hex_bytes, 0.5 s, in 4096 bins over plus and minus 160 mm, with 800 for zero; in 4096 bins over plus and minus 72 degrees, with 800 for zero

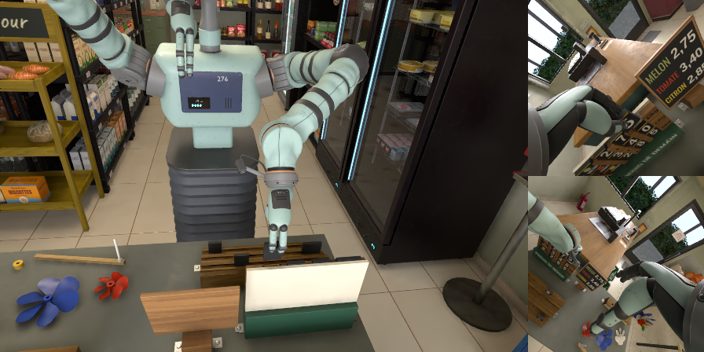R -141 161 656, 0 100 0, 14 0 -99, 81, tips 13 -10 103, 18 89 104, 3 90 105. L 44 451 467, -1 100 -2, -12 2 99, 5, tips 13 -30 104, 18 -48 105, 3 -47 105. Base. Camera 701, 3 53 85, 100 -5 0

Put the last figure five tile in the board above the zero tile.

8057FD7FF8008008000008008008008008008008008008007FD7BB8198048007E3FFF800800800800800800800800800800800800
